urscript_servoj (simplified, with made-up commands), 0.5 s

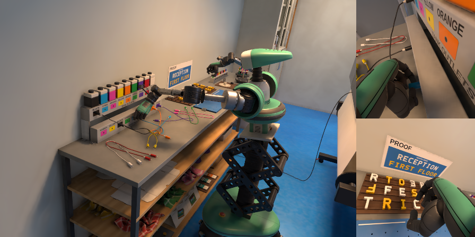R joints 47 84 -12 127 64 -83 65, 487 -338 229, 24 11 -96, 89 -42 18, 12, tips 17 28 107, 17 66 108, 6 43 75, -10 41 66, -22 39 60. L joints 106 35 -112 66 61 -87 140, 673 362 38, 35 6 -93, 14 -99 -1, 0, tips 10 -39 104, 18 -59 108, 7 -45 63, -10 -42 56, -22 -42 51. Torso joints 206. Base. Camera -280 1702 756, 41 -83 -39, -88 -47 9
right: servoj([0.8252, 1.4597, -0.2057, 2.2214, 1.1167, -1.4452, 1.1319])
right: rq_move(223)
right: set_thumb([0.017, 0.028, 0.107])
right: set_index([0.017, 0.066, 0.108])
right: set_middle([0.006, 0.043, 0.075])
right: set_ring([-0.010, 0.041, 0.066])
right: set_little([-0.022, 0.039, 0.060])
left: servoj([1.8517, 0.6185, -1.9530, 1.1495, 1.0678, -1.5125, 2.4384])
left: rq_move(255)
left: set_thumb([0.010, -0.039, 0.104])
left: set_index([0.018, -0.059, 0.108])
left: set_middle([0.007, -0.045, 0.063])
left: set_ring([-0.010, -0.042, 0.056])
left: set_little([-0.022, -0.042, 0.051])
set_torso([0.206])
set_base([0.000, 0.000, 0.0000])

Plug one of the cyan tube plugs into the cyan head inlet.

right: servoj([0.8412, 1.4285, -0.2198, 2.2090, 1.0978, -1.4636, 1.1190])
right: set_index([0.017, 0.067, 0.108])
right: set_little([-0.021, 0.039, 0.060])
left: servoj([1.8291, 0.5702, -1.9453, 1.0688, 1.0716, -1.4918, 2.4088])
left: set_thumb([0.022, -0.062, 0.087])
left: set_index([0.024, -0.032, 0.088])
left: set_middle([0.007, -0.045, 0.064])
left: set_little([-0.021, -0.042, 0.052])
